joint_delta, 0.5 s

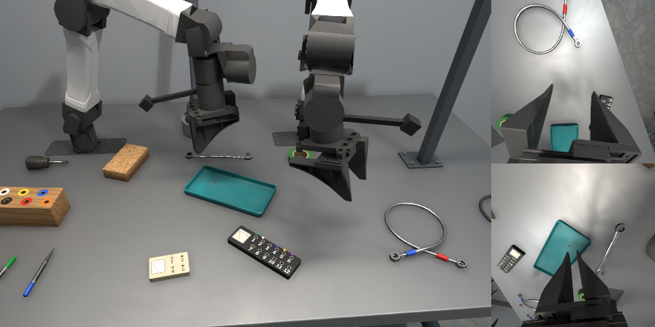R joints 70 18 90 67 96 -37, 219 4 94, 12 5 -99, -95 -28 -13, 14. L joints 14 4 102 67 103 -115, 408 292 132, 18 19 -97, 78 -63 2, 68. Camera 868 60 548, -79 6 -61, 8 100 0

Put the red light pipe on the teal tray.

done
